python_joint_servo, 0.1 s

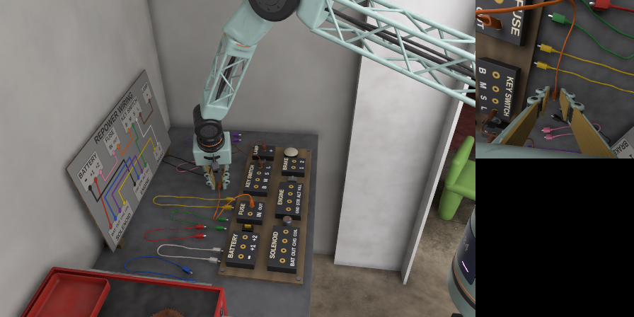R joints 19 67 87 -39 22 -84, 854 -370 34, 4 -27 -96, 98 18 -1, 29. Torso joints 332. Base. Camera 528 738 1027, 17 -77 -61, -98 -18 -6
arm.servo_j([0.332, 1.178, 1.527, -0.681, 0.390, -1.460])
arm.gripper.move(0.029)
torso.move(0.332)
base.move(0.000, 0.000, 0.000)

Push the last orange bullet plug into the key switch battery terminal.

arm.servo_j([0.331, 1.188, 1.529, -0.739, 0.371, -1.406])
